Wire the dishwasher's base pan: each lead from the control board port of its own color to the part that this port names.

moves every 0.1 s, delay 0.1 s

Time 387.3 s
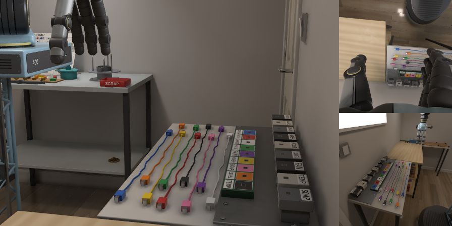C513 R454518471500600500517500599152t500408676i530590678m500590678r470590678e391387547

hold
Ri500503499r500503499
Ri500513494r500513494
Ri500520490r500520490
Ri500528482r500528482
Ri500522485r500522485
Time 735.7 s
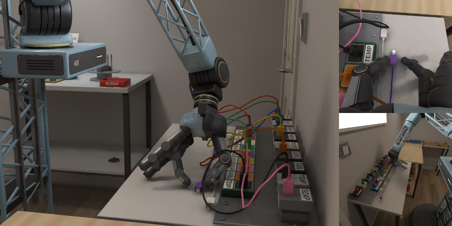C513 R517593487487578438402500520029t500473676i530622659m500525678r470624657e466447496

hold
R499503500
hold
hold
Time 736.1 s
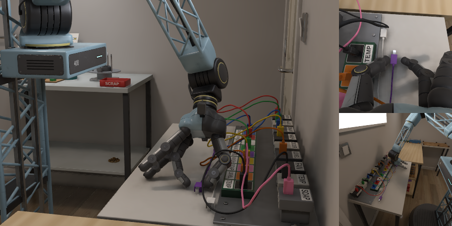C513 R517594487488577438402501520028t500474676i530622659m500525678r470624657e466447496

R500503500
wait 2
Rt500502500i500502498m500498500
Rt500505500m500495500
Rm500495500
Rt500505500m500495500
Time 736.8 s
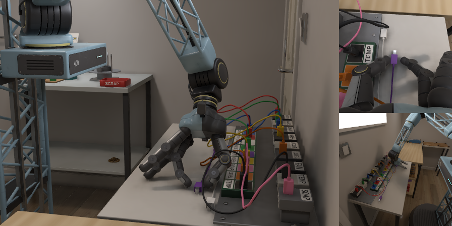C513 R517594487488577438402501520025t500475676i530622660m500522678r470624657e466447496

Rt500506500m500495500
Rm500495500
Rt500506500m500495500
Rt500507499m500495500
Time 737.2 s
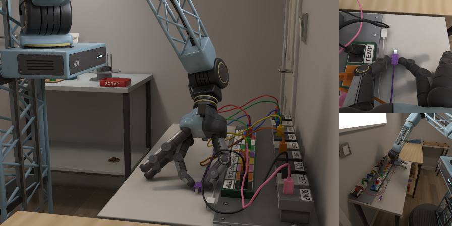C513 R517593487488577438402501520017t500477677i530621660m500517678r470624657e466447496

Rt500503499m500498500
Rt500508497i500502498m500491496r500498502
Rt500513495i500498502m500484493r500494505
Rt500517494i500494505m500480491r500493506
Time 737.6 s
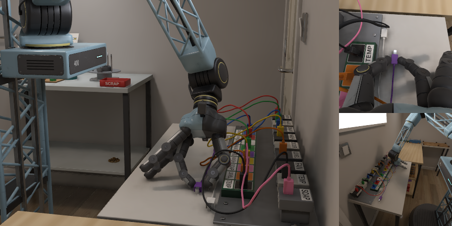C513 R517593487488577438402501520014t500477677i530621660m500515678r470624657e466447496

R498503500i500492506r500492506
R498500500i500491506r500492506
R499496500t500515495i500493505r500492506
R501486500501500500500i500492505r500492506e491490500
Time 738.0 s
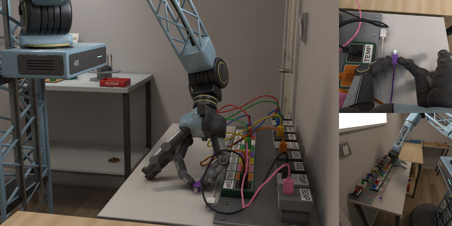C513 R517593487487578438402500520012t500479676i530613667m500514678r470619661e466447496

R502474501503500499500i500492505r500492505
R503462501506500498500t500511496m500486494r500492505
R506453501508500498500t500509497i500494503m500488496r500492505
R507448501510500498500t500508497i500495502m500490496r500492505e462460508
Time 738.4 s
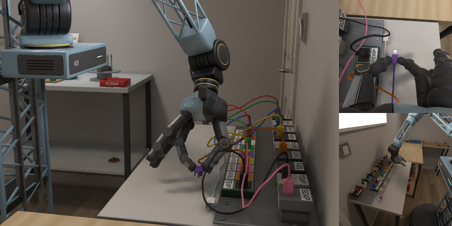C513 R518581488489581443402500520012t500479676i530604672m500515678r470608669e460439497

R507445502511500498500t500509497i500496502m500487495r500492504e458462508
R507444502512500498500t500510496i500495502m500485494r500492504e458465509
R508445503512500498500t500512496i500495502m500483493r500493504e460470509
R510451504513500497500t500513495m500481492r500495503
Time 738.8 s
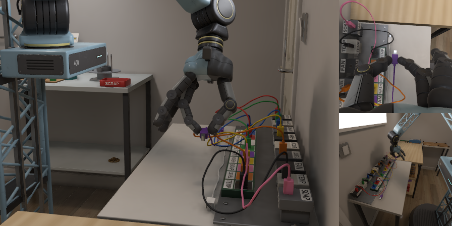C513 R521559489491589456402500520013t500479676i530598675m500515678r470599674e444423501

R511458505514500497500t500514495m500479491
R515468508516500496500r500498501
R518477511518500496500
R519484513519501496500
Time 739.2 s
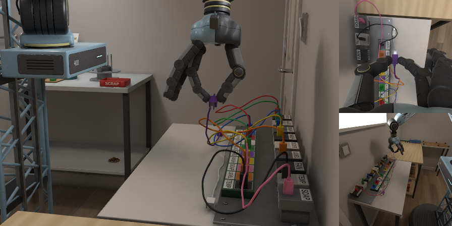C513 R526543493496597475402501520012t500480676i530595676m500515678r470595676e431416502

R520488514520501496500
R519492516520500496500e490531473
R517496517520500495500
R514500519520500495500
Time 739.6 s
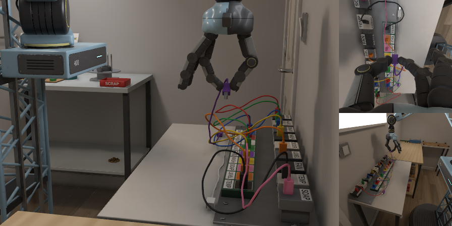C513 R533539499500600498402500520012t500480676i530595676m500515678r470595676e426425493

R513503521520500495500
R512505522520500495500
R510507522520500496500
R510508522520500496500
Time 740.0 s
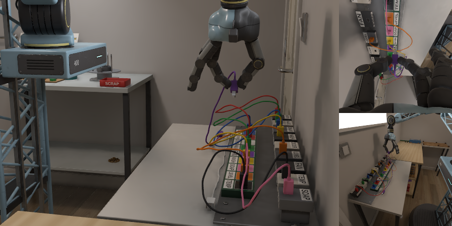C513 R539539509507596529402501521012t500480676i530595676m500515678r470595676e424439483

R510510522519499495500
R511516521517500495500
R511524520516500496500
R513535520514500497500t500511496m500482492
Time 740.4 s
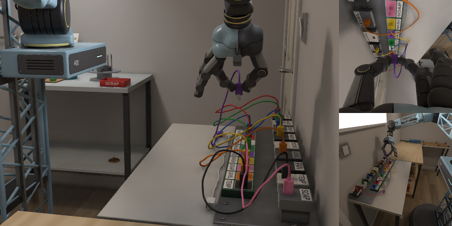C513 R543544518512585552402501521012t500480676i530595676m500515678r470595676e423457475

R513543517511500497500t500508497i500499501m500488495r500499500
R513547516509500497500t500507498
R512547516508500497500t500508497m500486494
R510544513506500498500t500510497m500484494
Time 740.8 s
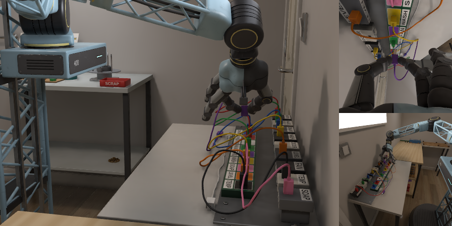C513 R549562526515575565402502520013t500479676i530594677m500515678r470594676e427478470

R507538509504500498500t500511496m500482493r500501500
R504529505502500499500t500512496i500500499m500481492
R501522502t500514495m500479491
R500513500t500512496m500481492
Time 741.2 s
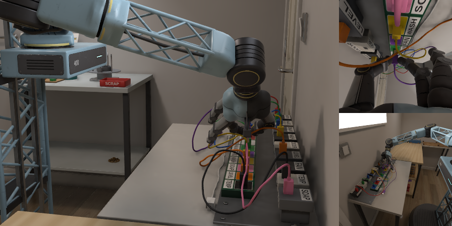C513 R552577529516571569402502520012t500480676i530594677m500515678r470595676e431493469

R500507500t500508497m500487495r500499500
R500503500t500507497m500490496
hold
Ri500501500r500501500
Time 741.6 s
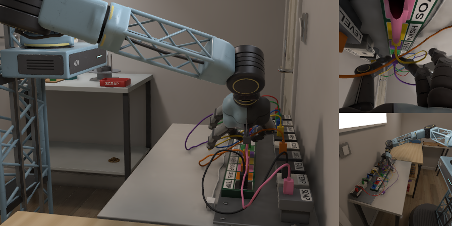C513 R552580529516571569402502520013t500479676i530594676m500515678r470594676e431495469

Rt500507498
hold
hold
hold
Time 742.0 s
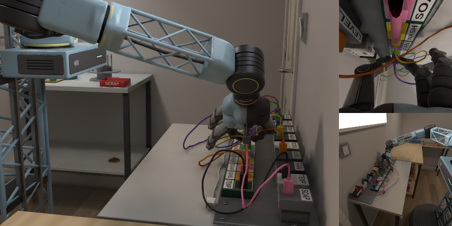C513 R552580529516571568402502520013t500479676i530595676m500516678r470595676e431495469

R500502500501500501500
R501504500
R501507500501500502500
R501508500501500503500
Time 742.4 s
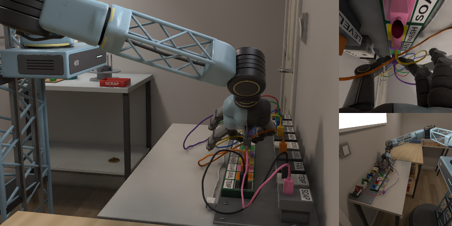C513 R552581529515571569402501520013t500479676i530595676m500516678r470595676e432496469

R500508500
R500506500
R500504500
R500502500
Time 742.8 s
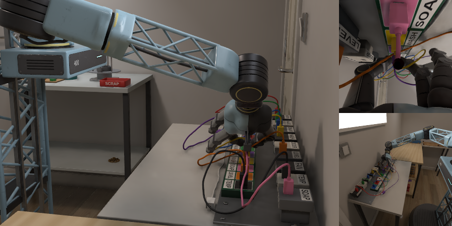C513 R552584529513570570402499520013t500479676i530595676m500516678r470595676e434498469

hold
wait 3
R500501500
R500502500
R500502501
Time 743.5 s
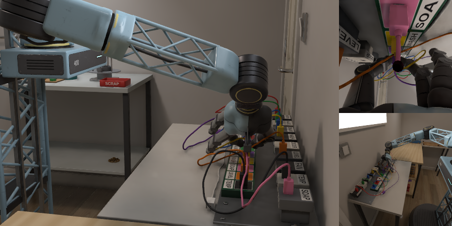C513 R552584529513571570402499520013t500479676i530595676m500516678r470595676e434498469

R500502501
Rt500508497m500488495
Rt500510497m500486495
Rt500511496m500484494
